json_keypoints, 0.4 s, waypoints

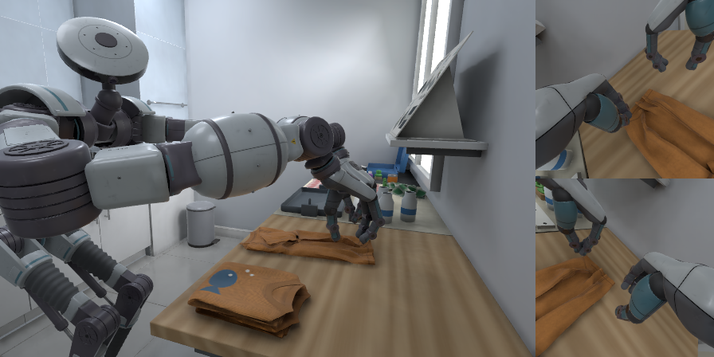R 904 -192 99, -1 7 -100, 97 25 0, 40, tips 21 28 154, 30 88 155, 6 89 154. L 937 -14 87, -3 -6 -100, -87 50 0, 0, tips 20 -55 152, 31 -65 155, 6 -64 153. Base. Camera 816 -886 358, -15 97 -19, 99 15 1
{"right": {"points": [905.7, -200.0, 219.1, 874.9, -199.1, 99.2, 933.4, -184.2, 99.5], "thumb": [21.3, 27.8, 153.5], "index": [29.6, 88.4, 154.5], "middle": [5.9, 88.6, 154.2]}, "left": {"points": [941.1, -7.7, 207.1, 928.5, -9.3, 87.4, 945.9, -19.3, 87.4], "thumb": [20.5, -55.5, 151.9], "index": [31.3, -65.5, 154.8], "middle": [5.8, -63.9, 152.6]}, "base": [0.0, 0.0, 0.000]}

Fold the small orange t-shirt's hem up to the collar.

{"right": {"points": [905.6, -199.8, 219.2, 875.1, -198.9, 99.3, 933.0, -184.2, 99.6], "thumb": [21.3, 27.9, 153.5], "index": [29.6, 87.8, 155.0], "middle": [5.1, 88.5, 154.6]}, "left": {"points": [942.4, 8.7, 208.1, 929.5, 7.0, 88.4, 947.2, -3.1, 88.4], "thumb": [20.4, -52.5, 151.7], "index": [30.9, -64.8, 154.7], "middle": [5.8, -67.1, 153.8]}, "base": [0.0, -0.1, 0.000]}
